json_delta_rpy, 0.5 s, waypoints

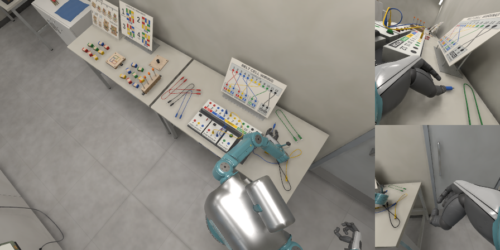R 379 -321 1059, 6 71 -70, 100 -8 0, 9, tips 17 30 106, 18 64 108, 6 44 74. L 592 292 855, 82 43 -38, 47 -88 1, 9, tips 15 -30 125, 15 -64 126, 6 -44 75. Base. Camera -99 71 2387, 13 39 -91, 80 -58 -13

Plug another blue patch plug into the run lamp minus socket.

{"right": {"position": {"x": 0.4, "y": 0.2, "z": -0.1}, "rotation": {"roll": -0.1, "pitch": 0.1, "yaw": -0.2}, "thumb": {"thumb_x": 0.0, "thumb_y": 0.4, "thumb_z": -0.5}, "index": {"index_x": -0.1, "index_y": -0.4, "index_z": -0.5}, "middle": {"middle_x": 0.2, "middle_y": 0.2, "middle_z": -0.1}}, "left": {"position": {"x": 37.8, "y": 22.5, "z": -22.4}, "rotation": {"roll": -0.2, "pitch": -0.1, "yaw": 0.1}, "grip": 0.09, "thumb": {"thumb_x": 0.3, "thumb_y": 0.8, "thumb_z": -0.8}, "index": {"index_x": -0.7, "index_y": 0.1, "index_z": -0.9}, "middle": {"middle_x": 0.3, "middle_y": 0.6, "middle_z": -0.1}}, "base": {"forward": 0.1, "left": 0.4, "turn_left": 0.0}}
